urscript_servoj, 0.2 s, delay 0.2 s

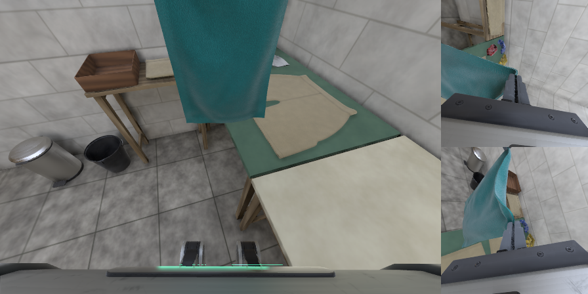R joints 116 50 -73 93 107 -63 114, 514 -128 1294, 60 65 -47, 55 10 83, 3. L joints 124 36 -80 108 61 -88 -21, 510 118 1292, 93 0 -37, 37 -1 93, 3. Torso joints 372. Base. Head 0 52. Camera 115 0 1238, 62 0 -79, 0 -100 0
servoj([2.0235, 0.8671, -1.2711, 1.6149, 1.8721, -1.0958, 1.9945]) # right
rq_move(249) # right
servoj([2.1682, 0.6298, -1.3956, 1.8828, 1.0663, -1.5391, -0.3587]) # left
rq_move(249) # left
set_torso([0.372])
set_base([0.000, 0.000, 0.0000])
set_head([0.0012, 0.9072])

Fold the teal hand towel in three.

servoj([2.0240, 0.8663, -1.2711, 1.6142, 1.8723, -1.0970, 1.9932]) # right
rq_move(250) # right
servoj([2.1679, 0.6301, -1.3953, 1.8830, 1.0662, -1.5392, -0.3572]) # left
rq_move(255) # left
set_base([0.000, 0.000, -0.0074])
